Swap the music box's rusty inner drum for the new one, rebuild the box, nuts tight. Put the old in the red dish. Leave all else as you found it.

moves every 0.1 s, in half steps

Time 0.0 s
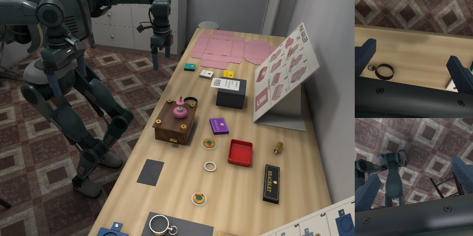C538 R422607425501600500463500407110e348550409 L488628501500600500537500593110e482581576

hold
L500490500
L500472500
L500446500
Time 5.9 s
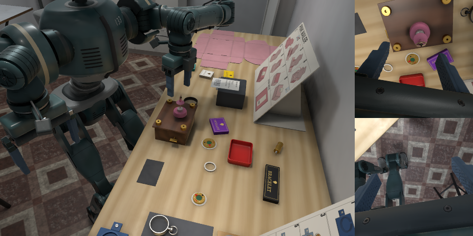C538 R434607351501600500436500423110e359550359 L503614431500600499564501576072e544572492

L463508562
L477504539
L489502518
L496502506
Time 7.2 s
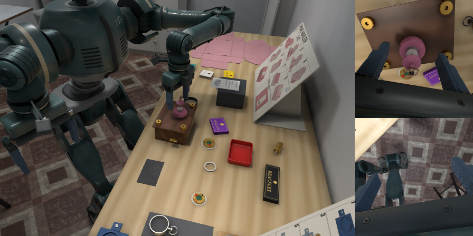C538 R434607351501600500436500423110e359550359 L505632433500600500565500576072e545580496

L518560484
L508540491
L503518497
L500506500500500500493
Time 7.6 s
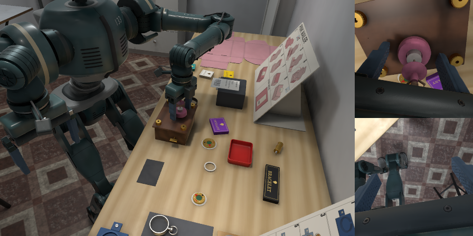C538 R434607351501600500436500423110e359550359 L507640431500600500565500576072e545585496

hold
hold
L500498500500500500493
hold
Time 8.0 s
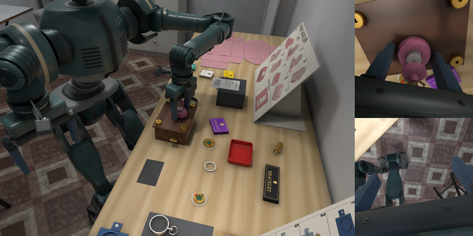C538 R434607351501600500436500423110e359550359 L506640431500600500565500576058e545585496

L500500500500500500493
L500500500
L500500500500500500493
hold
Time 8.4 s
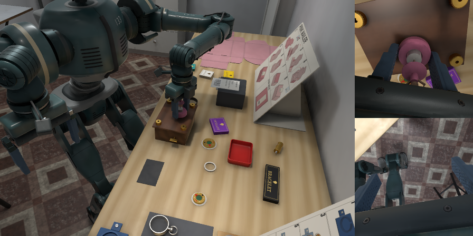C538 R434607351501600500436500423110e359550359 L506640431500600500565500576047e545585496

L500500500500500500493
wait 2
L500498500
L500484500
L501470502500496500500
L506462517500484500500
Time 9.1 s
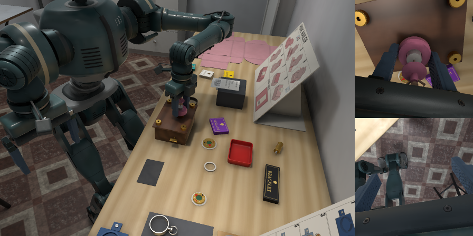C538 R434607351501600500436500423110e359549359 L507637431500600500564500577047e545583496

L512466538500468500500
L522478569500452500500
L529494591500440500500e501488607
L534500605500434500500e492496625
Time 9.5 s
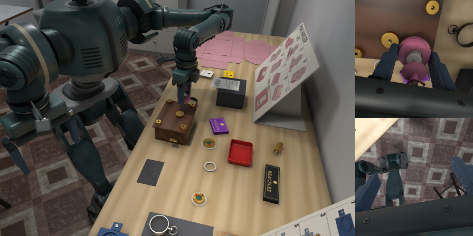C538 R434607351501600500436500423110e359550359 L510632441500600500542500591047e546581511

L534502607500434500500e480502628
L534508607501436502500e465506631
L534514605501436502500e453506629
L533520603502434499500e444508625
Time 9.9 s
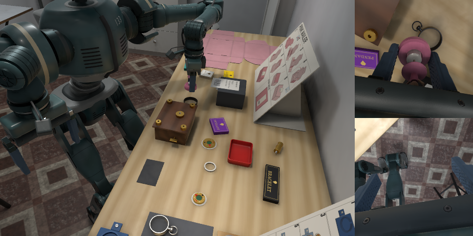C538 R434607351501600500436500423110e359550359 L517633463500600499496501600047e539582539

L533524603502434499500
L533530603500434500500
L533530603500434500500
L533528603500436500500
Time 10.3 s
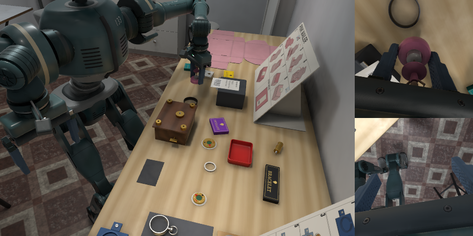C538 R434607351501600500436500423110e359550359 L525639488500600499445501583047e522583563

L534530600500436500500
L533538595500434500500
L529546585503436501500e428494544
L519558559503446501500e461498521
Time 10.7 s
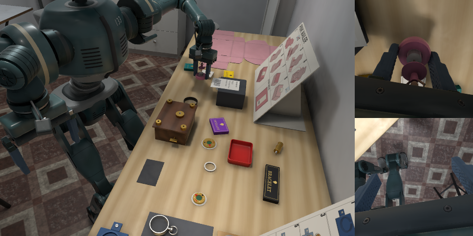C538 R434607351501600500436500423110e359550359 L532647508500600500413500549047e503581577

L511564528500458500500e488500508
L503558510500476500500
L501542502
L500522500
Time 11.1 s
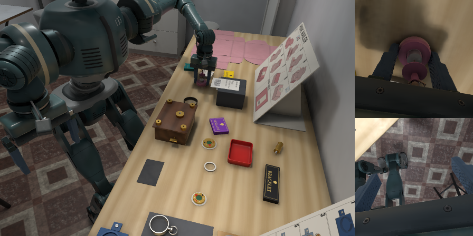C538 R434607351501600500436500423110e359550359 L533659512500600500405500531047e503580577

L500508500499500498500
hold
hold
L501502497
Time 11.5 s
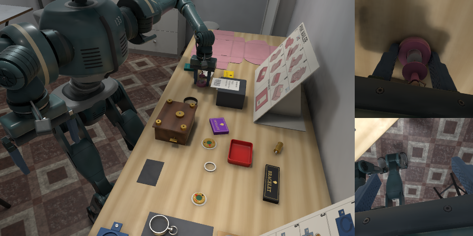C538 R434607351501600500436500423110e359550359 L533659512500600500405500531047e503580577

L501502497500500500515
hold
L500500500
hold
L500496500
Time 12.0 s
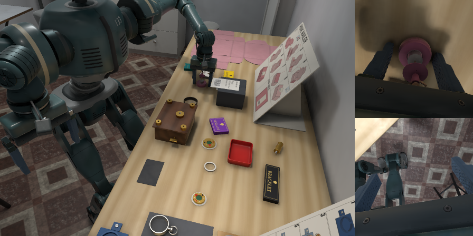C538 R434607351501600500436500423110e359550359 L533659511500600500405500531062e504580577

L498480501
L500462500
L500442500
L500430500
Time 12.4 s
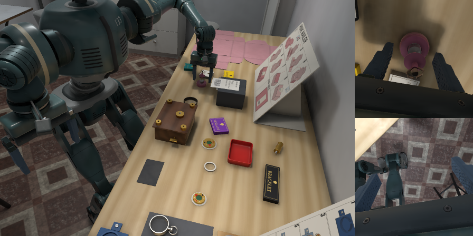C538 R434607351501600500436500423110e359550359 L533652511500600500405500531062e501580578

L498424501
L499424498500504500493e494510502
L496434482500528500500
L492448463500556500493
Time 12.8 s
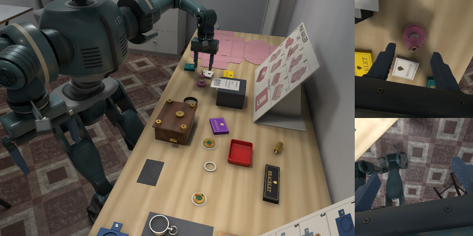C538 R434607351501600500436500423110e359549359 L533637510501600499407501538055e500581579

L485470435502582499493
L480486412502600499493
L478496400500608500493
L477498396500610500493
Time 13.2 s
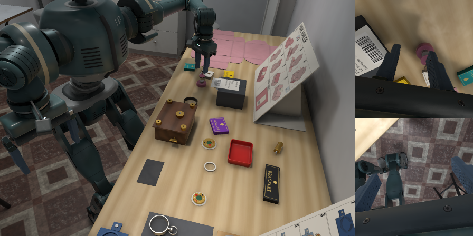C538 R434607351501600500436500423110e359549359 L529632494501600500451500587041e517581568

L477500396500610500493
L479500395500610500493
Re500502500 L479502395500610500500e576500389
L477500396498612501500e564496385
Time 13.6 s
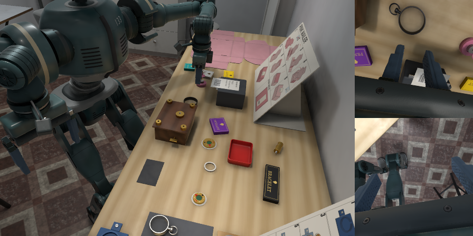C538 R434607351501600500436500423110e359550359 L524633472500600500528499596031e536583546

L479500395498612501500e552496382
L478500398500610500500
L481506407500610500500
L484512423498608501500
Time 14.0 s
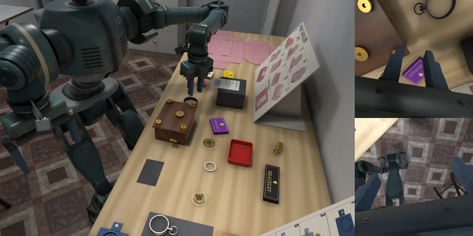C538 R434607351501600500436500423110e359549359 L520633453500600501584500555031e545583522

L490520451498592501500
L495524478497572499500
L501518496497542499500e499502498
L500508500500516500500
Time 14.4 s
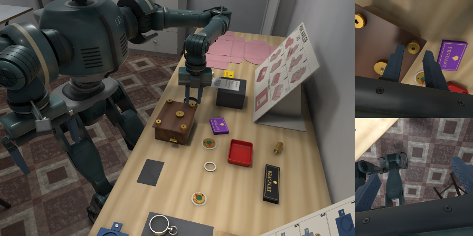C538 R434607351501600500436500423110e359549359 L518637444500600500600500495031e546585515

hold
hold
L499510503
L499520503
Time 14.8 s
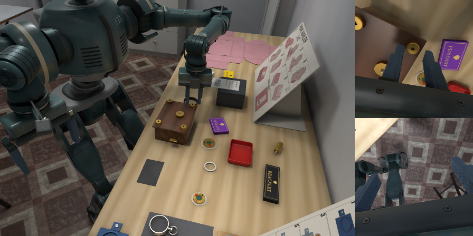C538 R434607351501600500436500423110e359549359 L518638444500600500600500494031e546585515

L497526503
L498522501
L498512501
L500504500500500500469
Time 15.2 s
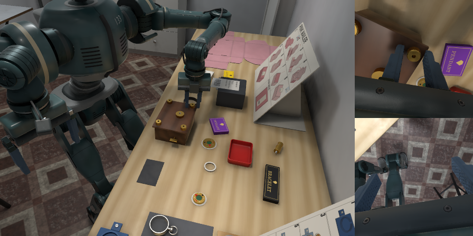C538 R434607351501600500436500423110e359549359 L518642444500600500600500494031e546587515

hold
hold
hold
L500500500500492500500
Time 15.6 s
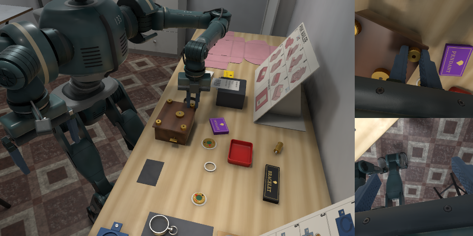C538 R434607351501600500436500423110e359549359 L518642444500600500600500494019e546587515

L500500500500452500500
L500500500500408500500
L500500500500384500500
L500500500500378500500
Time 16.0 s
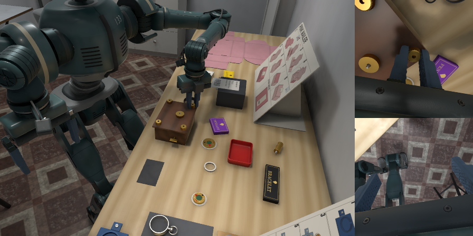C538 R434607351501600500436500423110e359549359 L518642444500600500593500537018e545588515

L500500500500378500500e501500502
L500500500500378500500
L500500500500378500500
L500500500500380500500
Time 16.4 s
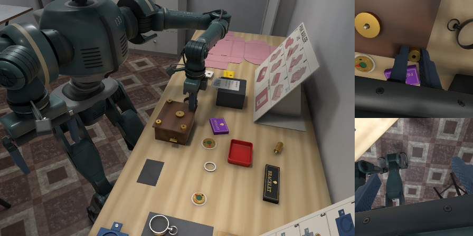C538 R434607351501600500436500423110e359550359 L518642445500600500531500595018e545588515

L500500500500380500500
L500500500500378500500e499498498
L499500498500378500500
L499500498500378500500
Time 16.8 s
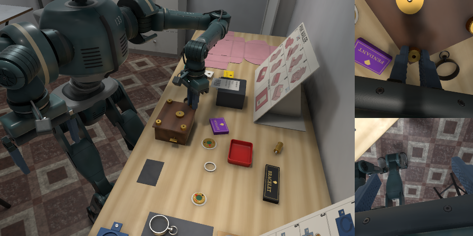C538 R434607351501600500436500423110e359550359 L518642445500600500439500579018e545589515

L499500498500378500500
L499500498500380500500
L499500498500380500500
L499500498500378500500e501498497
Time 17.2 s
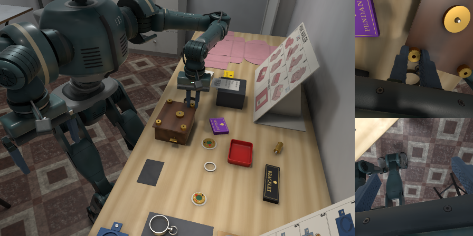C538 R434607351501600500436500423110e359550359 L518642445500600500400500505018e545590515

L499500498501378502500
L501500497501378502500
L501500497500378500500
L501500497500378500500
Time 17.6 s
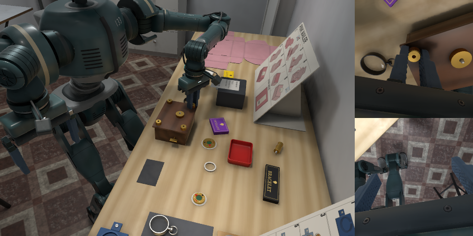C538 R434607351501600500436500423110e359550359 L518642445500600500432500426018e545591515

L502500499500378500500
L502500499500378500500
L502500499500378500500
L502500499500378500500e499498496
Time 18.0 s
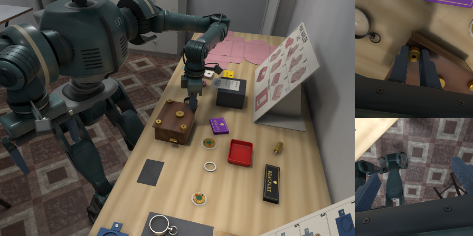C538 R434607351501600500436500423110e359550359 L518642444500600500513500401018e545592515

L502500499500380500500
L502500499500388500500
L502500499500426500500
L502500499500470500500
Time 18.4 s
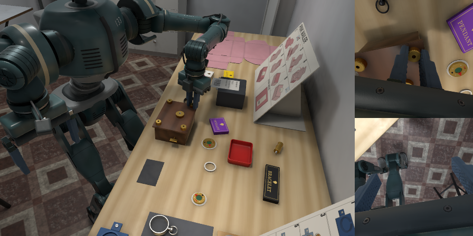C538 R434607351501600500436500423110e359550359 L518642444500600500576500435018e545593515

hold
hold
L500500500500550500510
L500500500500598500509
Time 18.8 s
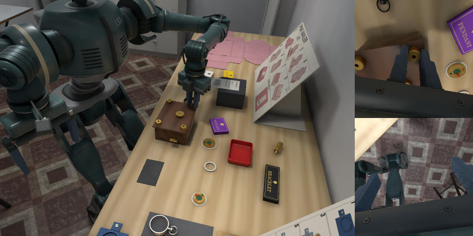C538 R434607351501600500436500423110e359550359 L518642444500600500570500429022e545593515

L500500500500622500500
L500500500500624500500e501492502
L500500500500624500500
L500500500499624498500
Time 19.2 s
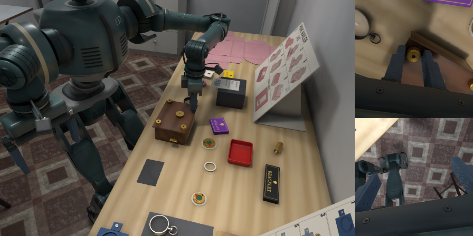C538 R434607351501600500436500423110e359549359 L518642444500600500489500401027e545591515

L500502500500624500500
L500498500500624500500
L500498500498624501500e501492502
L500500500498624501500
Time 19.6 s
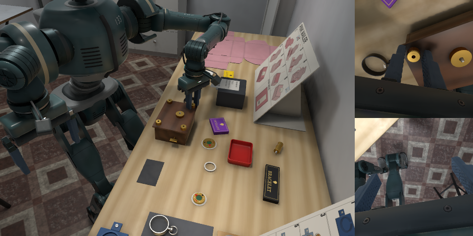C538 R434607351501600500436500423110e359549359 L518642444500600500416500446027e545591515

L500500500500624500500
L500500500500624500500
L500500500500622500500e502488499
L500500500500622500500
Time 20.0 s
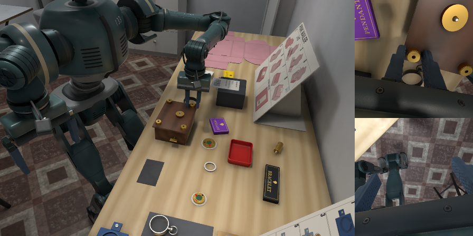C538 R434607351501600500436500423110e359550359 L518642444500600500405500530027e545589515

L500500500500624500500
L500500500500624500500
L500500500498624501500
L500500500498624501500e499494504
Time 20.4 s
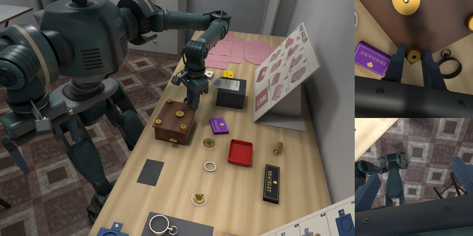C538 R434607351501600500436500423110e359550359 L518642444500600500453500588027e545589515

L500500500500624500500
L500500500500622500500
L500502500500622500500
L500500500500624500500
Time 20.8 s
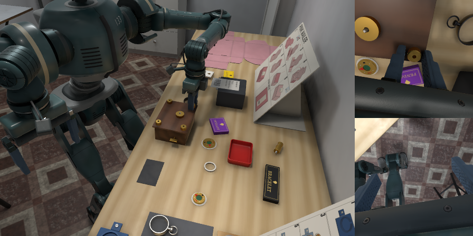C538 R434607351501600500436500423110e359550359 L518642444500600500538500592027e545588515

L500500500500624500500e501490497
L500500500500624500500
L500498500500624500500
L500498500500608500482
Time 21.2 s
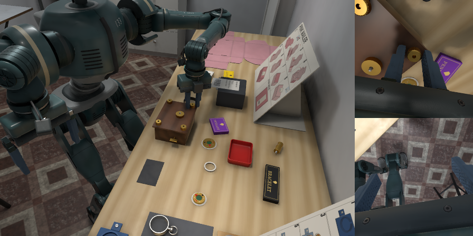C538 R434607351501600500436500423110e359550360 L518642444500600500596500528027e546587515

L500500500500526500500
L500500500500436500500
L500500500500386500500
L500500500500376500500e499496498
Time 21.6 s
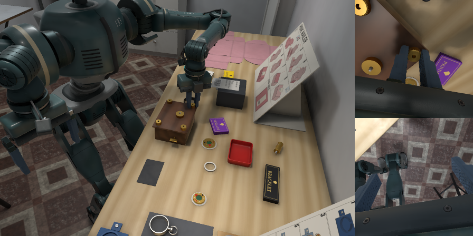C538 R434607351501600500436500423110e359550360 L518642444500600500596500528019e546588515

L500500500500376500500
L500500500500376500500
L500500500500376500500
L500500500500376500500
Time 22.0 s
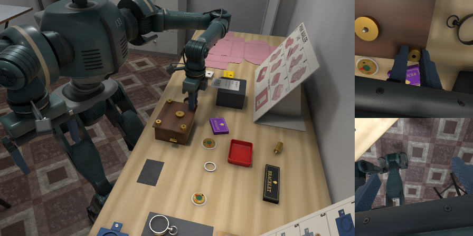C538 R434607351501600500436500423110e359551360 L518642444500600500528500596018e546588515

L500500500500376500500
L500500500500376500500
L500500500500376500500
L499500498500376500500
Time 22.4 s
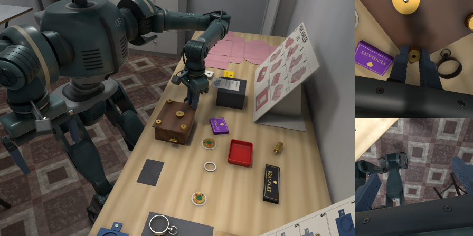C538 R434607351501600500436500423110e359551360 L518642445500600500443501582018e545589515

L499500498501376502500e499496498
L499500498501378502500
L500500500500378500500
L500500500502376499500
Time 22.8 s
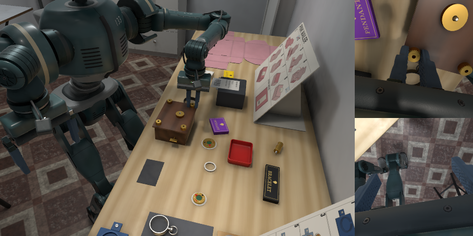C538 R434607351501600500436500423110e359550359 L518642444500600500400500509018e545589515

L500500500502376499500
L500500500500376500500
L500500500500376500500
L500500500500376500500
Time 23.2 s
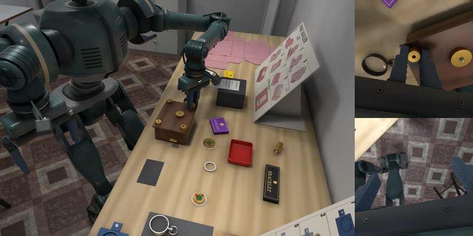C538 R434607351501600500436500423110e359550359 L518642444500600500430500428018e545591515

L500500500500376500500e500500500
L500500500500376500500
L500500500500376500500
L500500500500376500500
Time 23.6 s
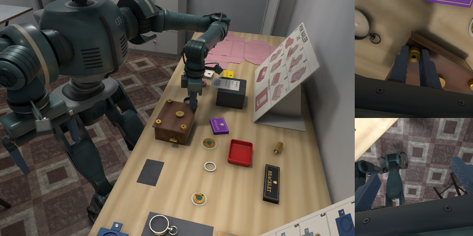C538 R434607351501600500436500423110e359550359 L518642444500600500512500401018e545592515

L500500500500376500500
L500500500500384500500
L500500500500426500500
hold
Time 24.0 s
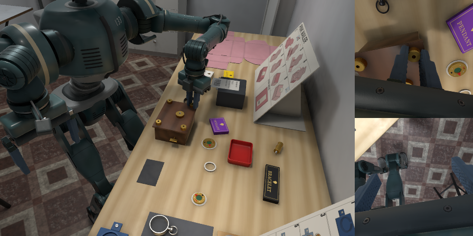C538 R434607351501600500436500423110e359550359 L518642445500600500576499436018e545593515

L500500500500496500500
hold
L500500500500508500510e500494500
L500500500500548500509e500492500
